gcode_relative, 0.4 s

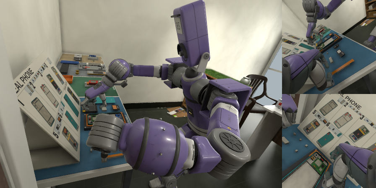R 592 -34 48, 2 -2 -100, 98 21 2, 30, tips 16 16 107, 16 78 108, 7 44 74, -10 40 66. L 580 209 27, 0 -4 -100, 0 100 -4, 7, tips 17 -31 106, 18 -63 108, 6 -44 74, -10 -40 66. Base. Camera 643 568 442, -38 -82 -42, -93 34 17

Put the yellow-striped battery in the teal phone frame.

T1 G91 G1 X6.0 Y-13.8 Z0.7 A0.5 B0.3 C15.8 S30.1
